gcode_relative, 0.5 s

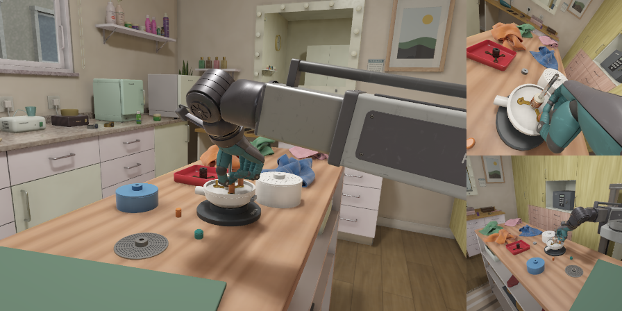R 625 -161 72, 16 -6 -98, -31 -95 0, 0, tips 18 41 101, 20 52 101, 7 34 83, -9 30 75, -17 31 67. Base. Camera 367 434 284, 39 -90 -22, -92 -40 3

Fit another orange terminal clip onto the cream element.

G91 G1 X-0.8 Y0.5 Z-2.6 A0.0 B0.0 C0.0 S4.6
M100 (thumb) -0.5 -9.8 3.3
M100 (index) -2.3 11.2 2.7
M100 (middle) 0.1 1.6 3.6
M100 (ring) 0.2 0.8 3.6
M100 (little) -0.8 0.3 2.3
